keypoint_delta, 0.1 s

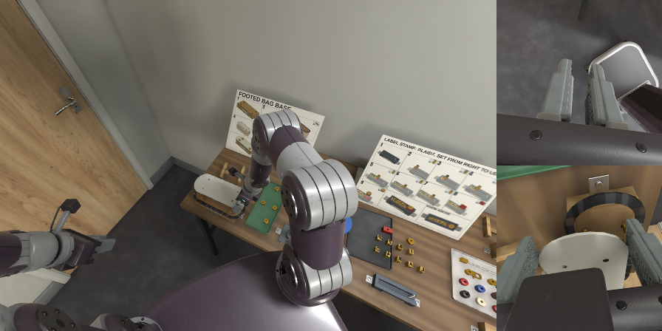R -25 799 432, -27 95 14, -44 0 -90, 92. L -376 586 189, 13 92 38, 94 1 -34, 18. Base. Head -23 53. Camera 880, 0 80 60, 100 0 0

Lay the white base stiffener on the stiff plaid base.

R493512473496501491501499511 L500500500500500500500500499 B500500500
